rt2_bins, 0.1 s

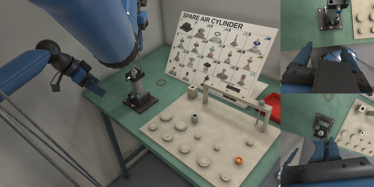R 512 118 1064, 0 0 -100, 40 -92 0, 15. L 354 205 954, 46 -20 -86, -39 -92 0, 80. Base. Camera -8 -416 1431, 53 58 -61, 64 -75 -15

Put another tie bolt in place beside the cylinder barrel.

0 128 128 128 128 128 128 232 128 128 128 128 128 128 38 128 128 128
